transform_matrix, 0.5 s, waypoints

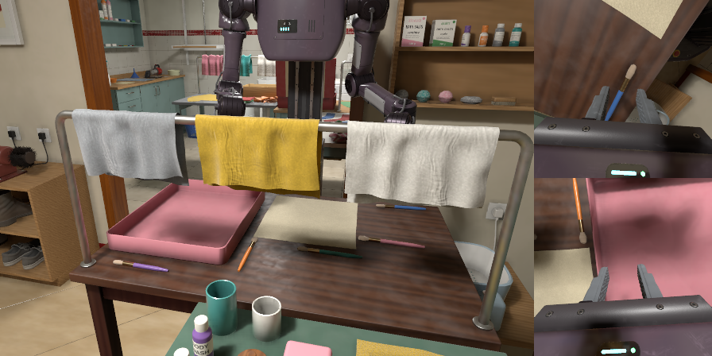R 471 -138 138, 29 0 -96, 0 -100 0, 42. L 242 328 70, 0 0 -100, -92 -39 0, 40. Base. Camera 1380 200 510, -91 -22 -35, -24 97 0
right matrix: 0.956 0.001 0.293 0.471 0.001 -1.000 0.000 -0.138 0.293 0.001 -0.956 0.138; gripper: 0.042
left matrix: 0.385 -0.923 0.002 0.242 -0.923 -0.385 0.002 0.328 -0.002 -0.003 -1.000 0.070; gripper: 0.040
base: 0.000 0.000 0.000

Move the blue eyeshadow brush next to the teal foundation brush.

right matrix: 0.940 0.002 0.340 0.495 0.003 -1.000 -0.001 -0.159 0.340 0.002 -0.940 0.132; gripper: 0.037
left matrix: 0.078 -0.997 -0.001 0.233 -0.997 -0.078 0.000 0.367 0.000 0.001 -1.000 0.056; gripper: 0.037
